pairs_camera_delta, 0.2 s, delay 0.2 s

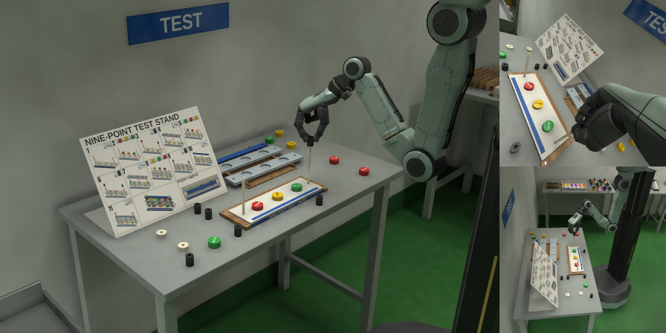R 198 -97 1775, -1 90 43, -95 -14 28, 11, tips 20 41 148, 31 72 149, 8 71 149, -13 51 67. Base. Camera 863, 0 -90 -43

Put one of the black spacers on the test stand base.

position x=+1 y=+9 z=+4 rotation rx=+0.0 ry=-0.2 rz=+0.5 grip=-11 thumb thumb_x=+1 thumb_y=+12 thumb_z=-4 index index_x=-1 index_y=-6 index_z=-2 middle middle_x=-1 middle_y=-5 middle_z=-2 ring ring_x=+0 ring_y=+0 ring_z=+0 | base forward=+0 left=+0 turn_left=+0.0
